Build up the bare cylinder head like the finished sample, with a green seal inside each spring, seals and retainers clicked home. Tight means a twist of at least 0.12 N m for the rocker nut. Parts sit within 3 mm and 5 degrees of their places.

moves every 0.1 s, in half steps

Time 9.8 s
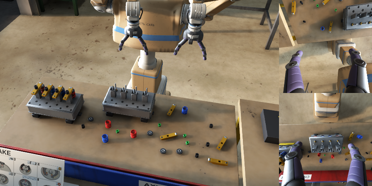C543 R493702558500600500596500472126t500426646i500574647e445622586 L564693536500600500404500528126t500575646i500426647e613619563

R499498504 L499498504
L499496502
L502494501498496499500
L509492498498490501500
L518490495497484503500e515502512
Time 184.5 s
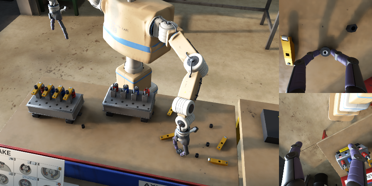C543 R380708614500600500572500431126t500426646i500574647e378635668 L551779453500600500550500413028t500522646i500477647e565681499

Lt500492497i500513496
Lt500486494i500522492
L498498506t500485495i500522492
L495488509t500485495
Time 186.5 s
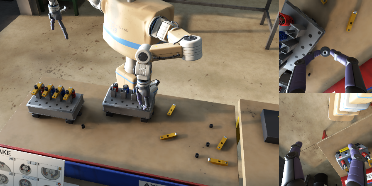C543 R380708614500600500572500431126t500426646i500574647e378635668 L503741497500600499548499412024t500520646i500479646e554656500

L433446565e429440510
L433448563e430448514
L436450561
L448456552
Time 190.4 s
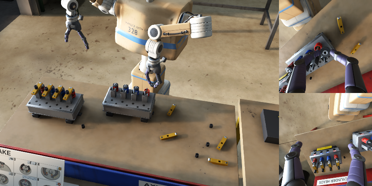C543 R411708585500600500589500453126t500426646i500574647e395635636 L517735529501600500568499427024t500520646i500479646e565644519

L465522522499502502500
L482514512
L494506507
hold
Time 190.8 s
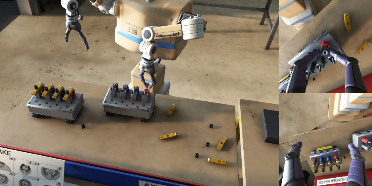C543 R411708585500600500589500453126t500426646i500574647e395635636 L511739532500600500568500427024t500520646i500479646e559646520

hold
hold
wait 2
L504496499
hold
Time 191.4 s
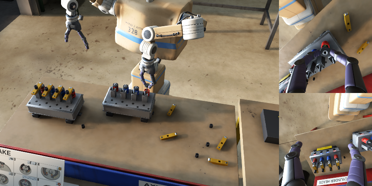C543 R411708585500600500589500453126t500426646i500574647e394635636 L512739532500600500568500427024t500520646i500479646e559646520

hold
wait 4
L502502501
L500506500
L500510500
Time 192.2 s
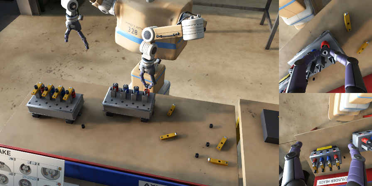C543 R411708585500600500589500453126t500426646i500574647e395635636 L511739532500600500568500427024t500520646i500479646e559646519

L502514501
L501522502
L501528502
L502522501
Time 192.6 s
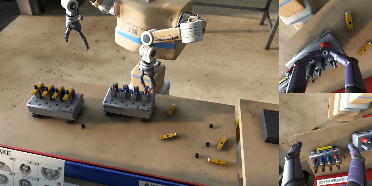C543 R411708585500600500589500453126t500426646i500574647e395635636 L511744532500600500568500427024t500520646i500479646e557650518

L504512501
hold
hold
hold
Lt500493498i500511497
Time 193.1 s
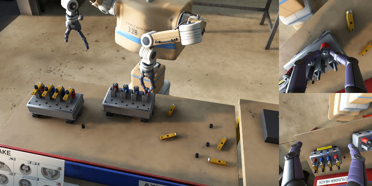C543 R411708585500600500589500453126t500426646i500574647e394635636 L511746532500600500568500427024t500520646i500479646e557651518

Lt500499500i500501500
Lt500502500i500498500
Lt500504500i500496500
hold
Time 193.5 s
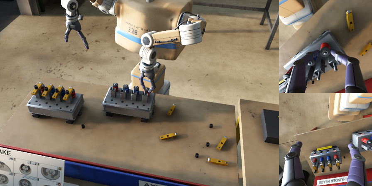C543 R411708585500600500589500453126t500426646i500574647e394635636 L511746532500600500568500427030t500523646i500476646e557651518

hold
Lt500502500
Lt500502500i500499500
L501494502
L501488502
L501482502
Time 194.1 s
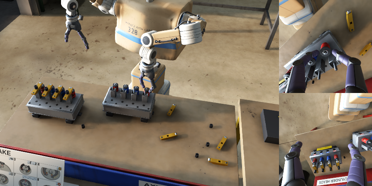C543 R411708585500600500589500453126t500426646i500574647e395635636 L511745532500600500568500427036t500527646i500474646e557650518

L504482501
L504486501
hold
L501496502
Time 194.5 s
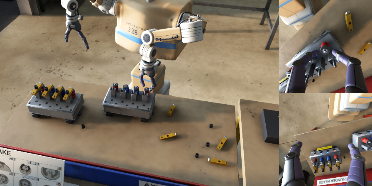C543 R411708585500600500589500453126t500426646i500574647e395635636 L511743532500600500568500427036t500527646i500474646e558649519

hold
hold
Lt500488500i500512500
Lt500497499i500504499
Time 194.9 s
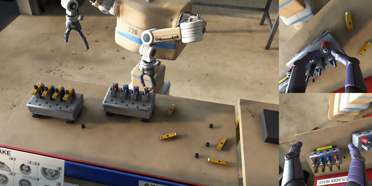C543 R411708585500600500589500453126t500426646i500574647e395635636 L511743532500600500568500427031t500524646i500476647e558649519

Lt500497500i500503500
Lt500495500i500505500
Lt500496500i500504500
Lt500495500i500505500
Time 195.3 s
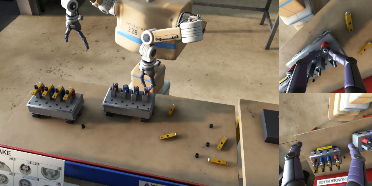C543 R411708585500600500589500453126t500426646i500574647e395635636 L511743532500600500568500427017t500517646i500483646e558649519

Lt500497499i500504499
Lt500493498i500509497
Lt500498499i500503499
Lt500496499i500507498
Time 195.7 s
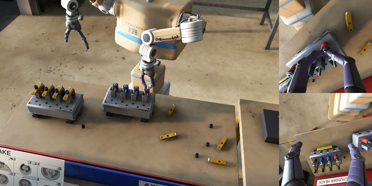C543 R411708585500600500589500453126t500426646i500574647e395635636 L511743532500600500568500427006t500512645i500489645e558649519

L502500501t500503502i500496502
L502506501
L502512501
L504514501
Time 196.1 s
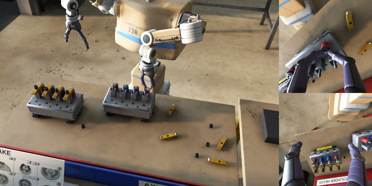C543 R411708585500600500589500453126t500426646i500574647e395635636 L511744532500600500568500427010t500514646i500487645e558650518

L504516501t500501500
L504520501
L504522501i500497502
hold
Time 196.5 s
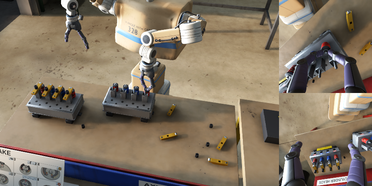C543 R411708585500600500589500453126t500426646i500574647e395635636 L511744532500600499568500427011t500515645i500488644e557650518

Lt500495499i500503500
Lt500491497i500509497
Lt500490496i500512496
hold
Lt500495499i500505500
L503508503t500496500i500503501
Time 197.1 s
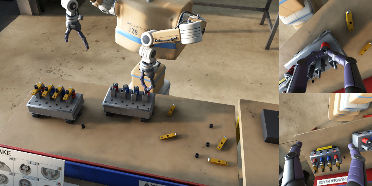C543 R411708585500600500589500453126t500426646i500574647e395635636 L511745532500600499568499427008t500514644i500489643e557650518

L503492503t500502501i500497502e503490503
R504496501 L504478501t500509501i500489503
L506466500t500512501i500486502
L514462485
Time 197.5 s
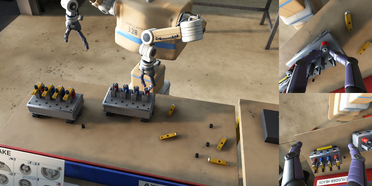C543 R411708585500600500588500453126t500426646i500574647e395635636 L511742531500600500568500427019t500519645i500483645e559647519

L526464464500506500500
L539478440500512500500
L550504422500518500500
L554528415500520500500
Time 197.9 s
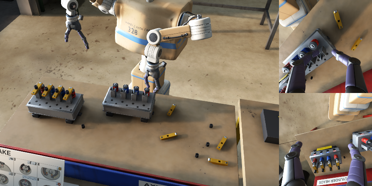C543 R411708585500600500589500453126t500426646i500574647e395635636 L518737520500600500562500421034t500526646i500475646e569646518

L554542417500520500500
L553550419500522500500e531530486
L548554424498522499500e527538485
L548556424498522501500e524556482
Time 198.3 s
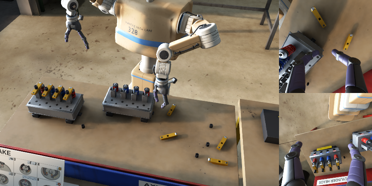C543 R411708585500600500589500453126t500426646i500574647e394635636 L529748502500600501549501413034t500526646i500475646e576653514

L548560424498522499500e522564481
L547560426498522499500e514558485
L547556428496522499500e505552489
L543548435498518501500e500548492
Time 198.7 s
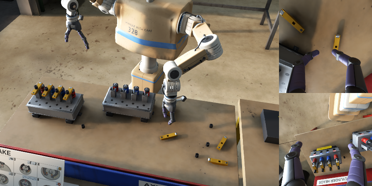C543 R411708585500600500589500453126t500426646i500574647e395635636 L539761486500600501535501406034t500526646i500475646e580665511

L533534449498514501500e495536495
L520520466e493526496
L509508484e492516498
L504502495e494510498
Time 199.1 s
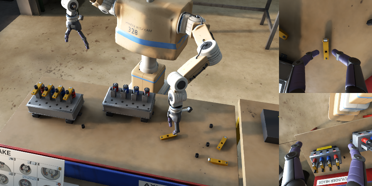C543 R411708585500600500589500453126t500426646i500574647e394635636 L544766478500600500529501404034t500526646i500475646e580671510

Le496508499
hold
hold
hold
